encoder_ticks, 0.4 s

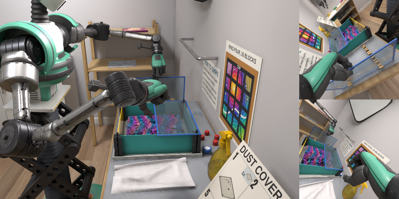R joints 14 46 24 100 103 -89 -52, 448 -348 299, 24 41 -88, 44 76 47, 17, tips 15 24 124, 16 69 126, 7 44 74, -10 40 66, -21 39 60. L joints 86 63 -90 77 122 -75 -83, 498 324 172, 0 6 -100, 1 100 6, 0, tips 15 -42 124, 24 -53 125, 6 -53 125, -9 -40 61, -21 -41 55. Torso joints 287. Base. Camera 414 -1032 613, 3 92 -39, 100 -4 -2
2204,2568,2327,3184,3216,1037,1452,17,15,24,124,16,69,126,7,44,74,-10,40,66,-21,39,60,3022,2763,1026,2922,3433,1194,1098,0,15,-42,124,24,-53,125,6,-53,125,-9,-40,61,-21,-41,55,287,0,0,2048

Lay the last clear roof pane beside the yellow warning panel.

2204,2568,2327,3185,3216,1037,1452,17,16,24,124,16,69,126,7,44,74,-10,41,65,-21,39,59,3030,2777,1065,2908,3490,1149,1092,0,23,-89,91,18,-30,113,4,-31,110,-9,-40,58,-21,-41,52,288,0,0,2048
